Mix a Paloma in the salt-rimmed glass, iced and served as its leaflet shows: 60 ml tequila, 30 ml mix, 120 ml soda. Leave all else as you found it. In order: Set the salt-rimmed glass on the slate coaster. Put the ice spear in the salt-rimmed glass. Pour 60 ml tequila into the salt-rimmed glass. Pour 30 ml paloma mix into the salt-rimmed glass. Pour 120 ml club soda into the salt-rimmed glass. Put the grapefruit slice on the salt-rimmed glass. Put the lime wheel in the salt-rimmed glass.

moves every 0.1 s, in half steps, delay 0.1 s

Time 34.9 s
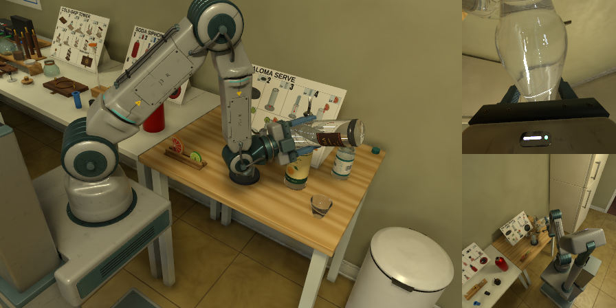C534 R565618457592479532469411532069e495545432

R502498496
hold
hold
R500496500502500501500
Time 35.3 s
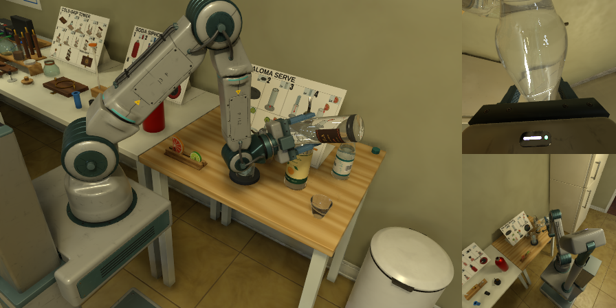C534 R565618457592478532468411533069e494544432

R500496500
hold
hold
hold
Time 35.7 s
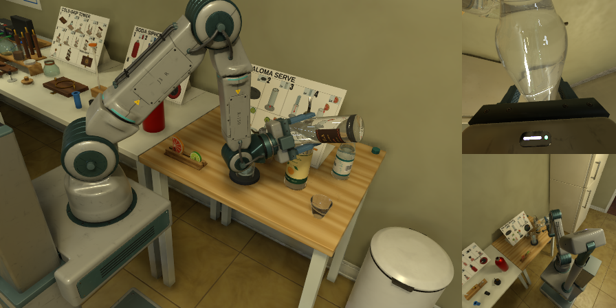C534 R565618457592479532468411533069e494544432

hold
hold
hold
hold
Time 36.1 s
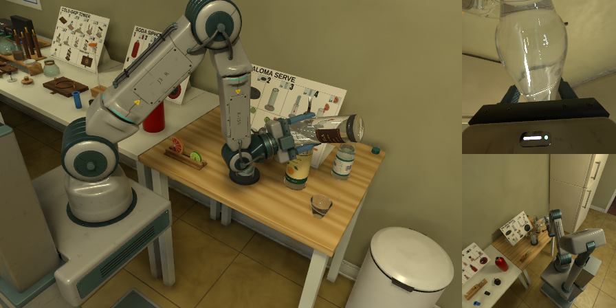C534 R565618457592479532468411533069e494544432

hold
hold
hold
hold
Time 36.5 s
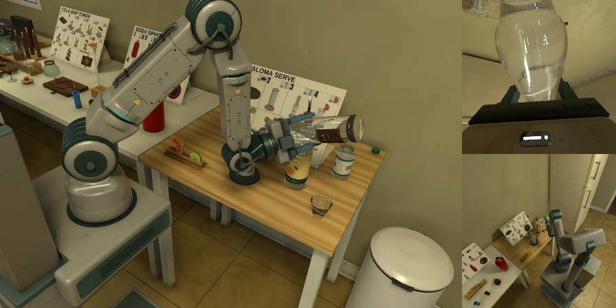C534 R565618457592479532468411533069e494544432

hold
hold
hold
hold
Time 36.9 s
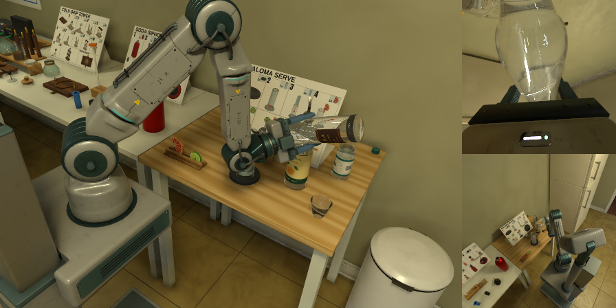C534 R565618457592479532468411533069e494544432

hold
hold
hold
hold
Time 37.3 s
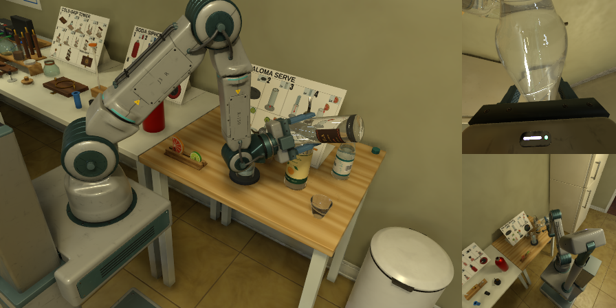C534 R565618457592479532468411533069e494544432

hold
hold
hold
hold
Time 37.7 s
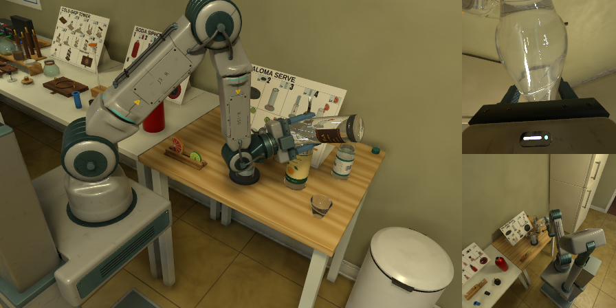C534 R565618457592479532468411533069e494544432

hold
hold
hold
hold
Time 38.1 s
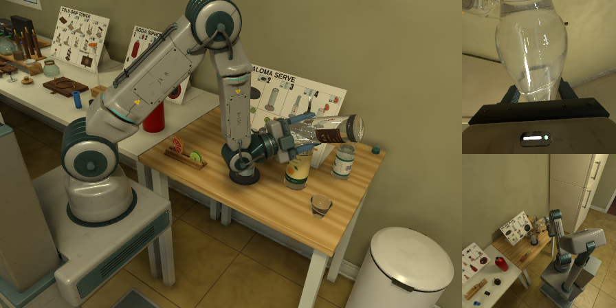C534 R565618457592479532468411533069e494544432

hold
hold
hold
hold
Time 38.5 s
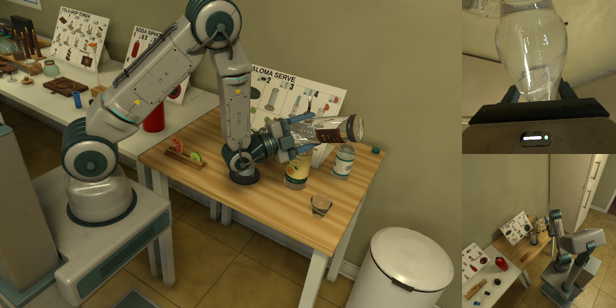C534 R565618457592479532468411533069e494544432

hold
hold
hold
hold
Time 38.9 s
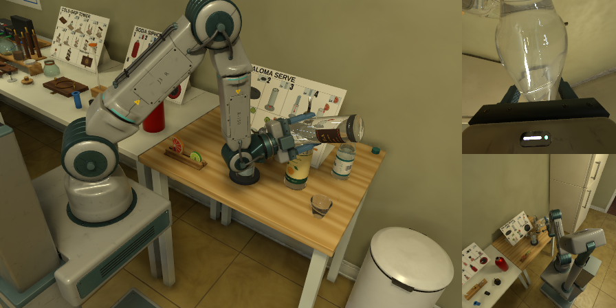C534 R565618457592479532468411533069e494544432

hold
R500498500502500501500
hold
R501498498
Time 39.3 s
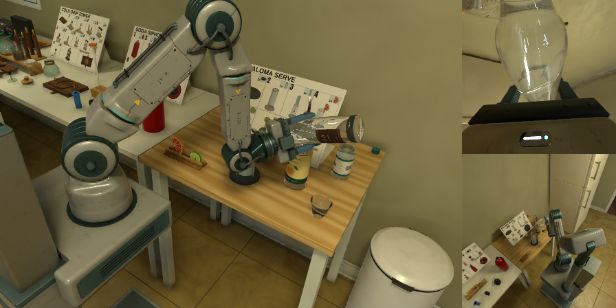C534 R565618457592479532468411532069e494544432

R502504496504500502500
R506514492508500508500
R513536486515500515500
R519554482522500520500
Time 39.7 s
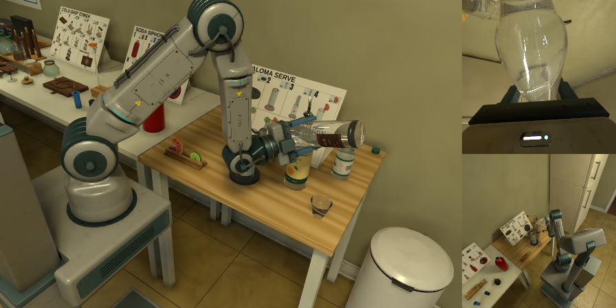C534 R567621455593481531472408529069e495545432

R516566483526500525500
R512568488526500526500
R503568493526500526500
R498568499525500524500
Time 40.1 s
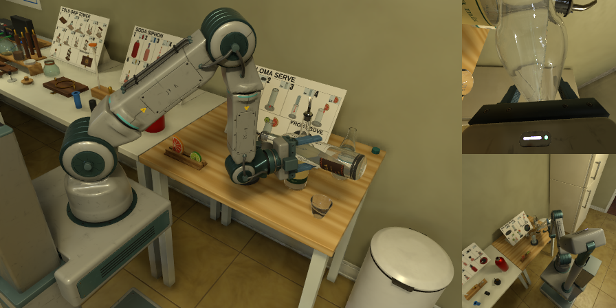C534 R570636452596493528490401510069e501552428

R492566508526500525500
R489564510526500525500
R486552511525500524500
R487538510523500523500
